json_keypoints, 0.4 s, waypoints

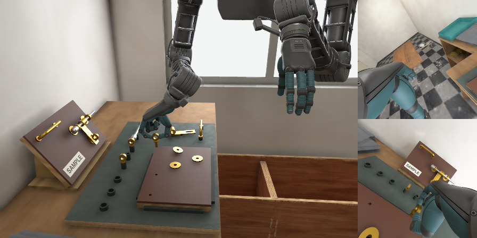R 316 -365 107, 0 0 -100, 1 -100 0, 9, tips 18 29 107, 19 63 109, 6 45 63, -10 42 56. L 494 -10 318, 0 0 -100, -100 0 0, 96, tips 15 12 123, 21 -106 124, 4 -106 125, -13 -107 122. Camera 1132 -194 547, -91 -10 -41, -10 99 -2
{"right": {"points": [316.5, -364.2, 227.2, 316.2, -350.1, 107.1, 316.5, -379.2, 107.2], "thumb": [17.7, 29.4, 106.6], "index": [19.5, 62.6, 108.6], "middle": [6.5, 44.6, 63.2], "ring": [-10.1, 42.3, 56.4]}, "left": {"points": [493.6, -9.7, 438.4, 435.5, -9.7, 318.5, 551.5, -9.7, 318.4], "thumb": [15.1, 12.0, 123.1], "index": [21.1, -105.7, 124.2], "middle": [4.0, -106.2, 125.3], "ring": [-12.5, -106.9, 121.5]}}

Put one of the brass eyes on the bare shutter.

{"right": {"points": [326.3, -251.2, 219.3, 325.9, -241.3, 99.3, 326.1, -261.3, 99.4], "thumb": [18.2, 40.1, 102.0], "index": [19.9, 49.4, 102.0], "middle": [6.5, 44.7, 62.8], "ring": [-10.1, 42.5, 56.2]}, "left": {"points": [493.8, -9.4, 438.7, 435.8, -9.5, 318.7, 551.8, -9.4, 318.7]}}
